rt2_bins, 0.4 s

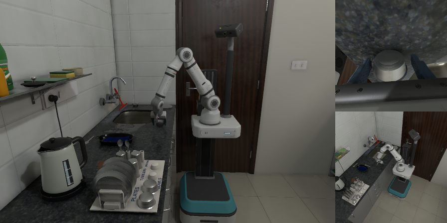R 85 -384 871, -51 0 -86, 0 -100 0, 79. Base. Camera 1587 -224 1419, -96 -6 -29, -6 100 -2

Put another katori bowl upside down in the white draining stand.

0 132 128 130 128 194 128 71 128 128 128
